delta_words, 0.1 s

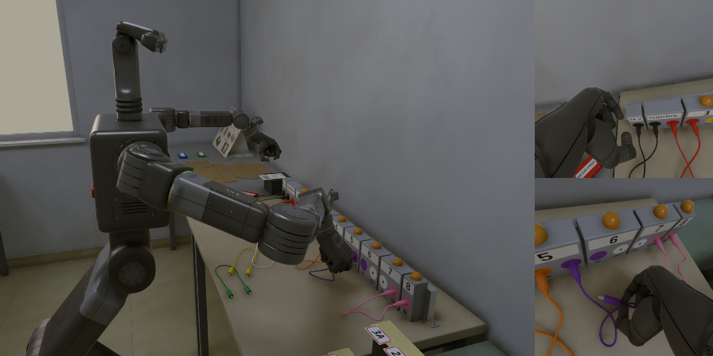R 188 599 1052, -15 93 35, 82 31 -49, 0, tips 17 37 106, 19 54 108, 7 45 63, -10 43 57, -22 41 51. L 20 459 1682, 20 95 -25, -78 0 -63, 12, tips 17 -28 107, 18 -66 107, 6 -44 74, -10 -40 66, -21 -39 60. Base. Camera 652, 0 30 95, 100 -1 0

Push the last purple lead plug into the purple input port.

R right 5 down 4 away 5 tipaway 1 cw 18 tipleft 2t501504498i501496498m500500501r500500500l500500500 L right 0 open 1t500500500i500500500m499500500r500500499l500500500 B500500500
